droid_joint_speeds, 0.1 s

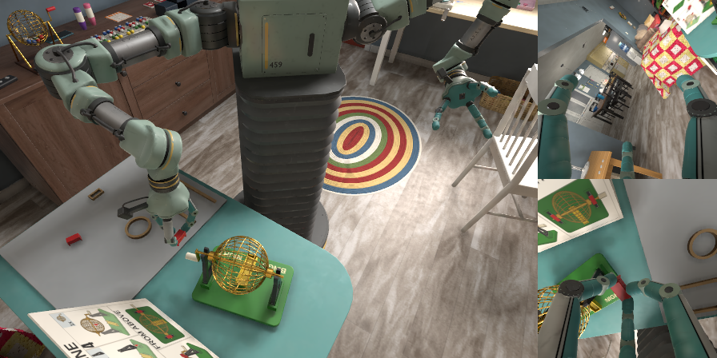R joints 93 58 -105 110 -129 90 27, 490 -332 955, 16 -6 -99, -99 -1 -16, 21, tips 0 -25 146, 6 4 138, -20 13 145. L joints -13 119 -72 135 57 98 19, 322 441 1101, 97 -24 -7, -25 -88 -41, 142, tips 0 82 147, 71 -41 147, -71 -41 147. Torso joints 422. Base. Camera 912 -166 1591, -66 9 -74, 12 99 1

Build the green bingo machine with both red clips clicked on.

[0.04, -0.53, 0.05, -0.70, 0.44, 0.23, -0.53, 0.96, 0.000, 0.000, 0.000, 0.000, 0.000, 0.000, 0.000, 0.000, 0.000, 0.00, 0.00, 0.00, 0.00, 0.00, 0.00, 0.00, 0.00, 0.000, 0.000, 0.000, 0.000, 0.000, 0.000, 0.000, 0.000, 0.000, 0.000, 0.000, 0.000, 0.00]
